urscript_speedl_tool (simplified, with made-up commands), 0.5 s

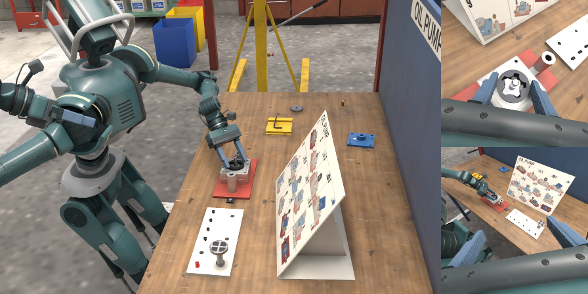R -360 458 942, 76 56 34, 55 -26 -79, 110. L -13 815 1274, 36 71 -61, -85 -1 -52, 57. Base. Camera 1743, -4 51 86, 100 8 0

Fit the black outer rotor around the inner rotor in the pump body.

right: speedl(in_tool([0.000, 0.000, 0.000, 0.00, 0.00, 0.00]), a=5)
right: rq_move(0)
left: speedl(in_tool([-0.001, -0.001, 0.001, 0.00, -0.01, 0.00]), a=5)
left: rq_move(95)
set_base([0.000, 0.000, 0.000])
